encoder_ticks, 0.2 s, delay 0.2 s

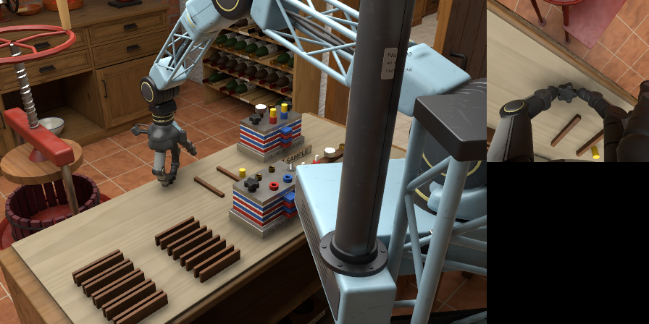R joints -36 69 1 68 -1 43 60, 719 496 41, 0 0 -100, 93 -38 0, 36, tips 0 -31 176, 30 125 157, 0 28 178, -30 124 157. Torso joints 686. Base. Camera -529 393 810, 86 -8 -51, -10 -99 -1
1634,2830,2060,2826,2031,2538,2733,36,0,-31,176,30,125,157,0,28,178,-30,124,157,686,0,0,2048

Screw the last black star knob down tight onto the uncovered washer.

1634,2830,2060,2826,2031,2538,2733,16,0,-19,173,30,115,165,0,10,173,-30,115,164,686,0,0,2048
